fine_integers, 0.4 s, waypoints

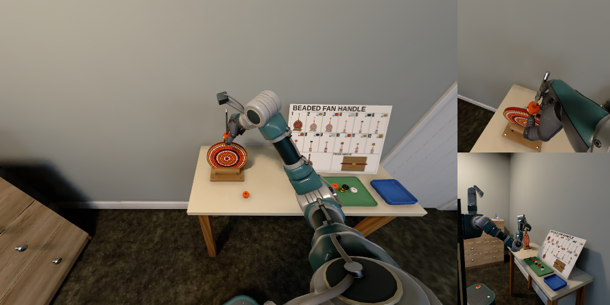R 559 -230 204, 19 38 -90, 89 -45 0, 23, tips 16 20 106, 17 73 108, 7 43 74, -10 40 66, -22 39 59. Base. Head -25 42. Camera 129 -39 555, 67 -31 -67, -42 -91 0
55948,-23022,20359,-24319,-14974,-5481,2307,1632,2014,10635,1683,7329,10787,664,4313,7400,-987,4036,6599,-2155,3933,5928,0,0,0,-4368,7324

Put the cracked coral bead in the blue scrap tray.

55841,-22996,20311,-24358,-14962,-5542,1632,1732,2514,10635,1683,6829,10787,666,4328,7355,-988,4039,6614,-2134,3935,5931,12,-2,-1,-4349,7330
